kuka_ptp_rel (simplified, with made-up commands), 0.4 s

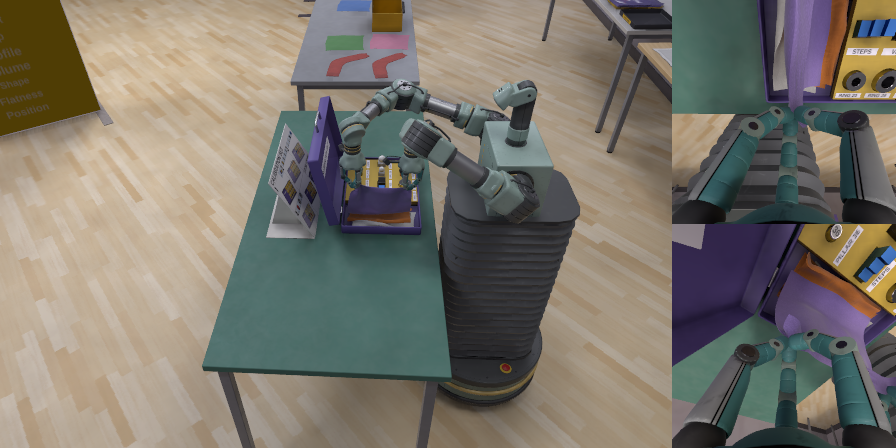R joints 107 17 -105 78 -103 101 26, 563 -74 197, 0 1 -100, -100 0 0, 0, tips 0 -1 146, 12 7 140, -1 8 146. L joints 126 0 -113 111 -80 70 16, 353 -63 195, 0 0 -100, 50 -87 0, 9, tips 0 21 142, 4 8 146, -5 6 146. Torso joints 332. Base. Camera 477 1470 1354, 8 -75 -66, -100 -7 -4

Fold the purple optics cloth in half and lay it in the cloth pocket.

R: PTP_REL {A1 0.00, A2 -0.08, A3 0.01, A4 -0.07, A5 0.01, A6 0.01, A7 0.01}
R: GRIP(30.4)
L: PTP_REL {A1 0.08, A2 0.16, A3 0.03, A4 0.17, A5 0.01, A6 0.03, A7 -0.01}
L: GRIP(38.0)
